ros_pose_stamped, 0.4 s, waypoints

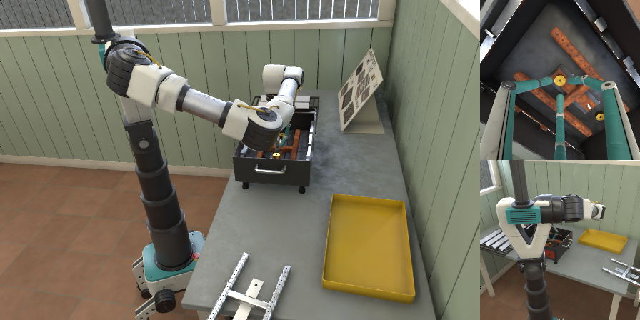R 488 -74 127, 0 0 -100, 24 97 0, 36, tips 0 -25 200, 21 12 199, -21 12 200. Base. Camera 73 -1204 908, 19 80 -57, 95 -28 -9
pose: {position: {x: 0.4879, y: -0.0741, z: 0.1270}, orientation: {x: 0.122, y: 0.993, z: 0.002, w: 0.000}}
gripper: {position: 0.0358}
thumb: {thumb_x: 0.0000, thumb_y: -0.0246, thumb_z: 0.2000}
index: {index_x: 0.0211, index_y: 0.0121, index_z: 0.1993}
middle: {middle_x: -0.0206, middle_y: 0.0123, middle_z: 0.1995}
base: {forward: 0.0000, left: 0.0000, turn_left: 0.000}

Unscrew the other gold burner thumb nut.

pose: {position: {x: 0.4876, y: -0.0735, z: 0.0848}, orientation: {x: 0.122, y: 0.993, z: 0.001, w: -0.001}}
gripper: {position: 0.0360}
thumb: {thumb_x: 0.0000, thumb_y: -0.0249, thumb_z: 0.2001}
index: {index_x: 0.0206, index_y: 0.0125, index_z: 0.1994}
middle: {middle_x: -0.0209, middle_y: 0.0125, middle_z: 0.1996}
base: {forward: 0.0000, left: -0.0001, turn_left: 0.000}
